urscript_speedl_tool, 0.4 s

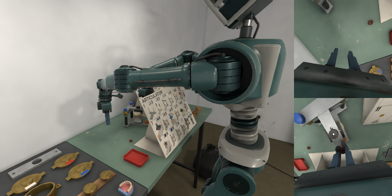R -7 378 958, 1 100 -2, 46 1 89, 14. L -223 410 820, 0 100 0, 31 -1 -95, 32. Base. Camera 510, 0 32 95, 100 1 0

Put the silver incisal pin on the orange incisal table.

speedl(in_tool([0.000, 0.000, -0.003, -0.01, 0.00, 0.00]), a=5) # right
rq_move(196) # right
speedl(in_tool([0.000, 0.000, 0.000, 0.00, 0.00, 0.00]), a=5) # left
rq_move(182) # left
set_base([0.000, 0.000, 0.000])
